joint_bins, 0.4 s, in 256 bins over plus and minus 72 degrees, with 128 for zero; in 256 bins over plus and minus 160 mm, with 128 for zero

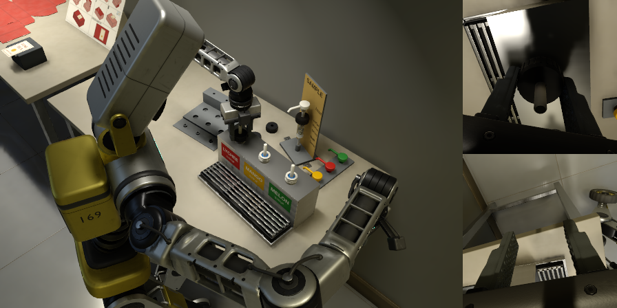R joints 124 60 -121 96 -74 87 -76, 449 -341 243, 0 0 -100, -96 -29 0, 50. L joints 102 46 -104 114 96 -82 -30, 400 165 172, 0 -1 -100, 99 -11 0, 43. Torso joints 404. Base. Camera -2 -694 1062, 28 64 -72, 92 -40 0

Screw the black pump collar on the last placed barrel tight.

128 128 128 128 128 128 128 115 126 128 130 128 128 127 44 87 128 128 128 128
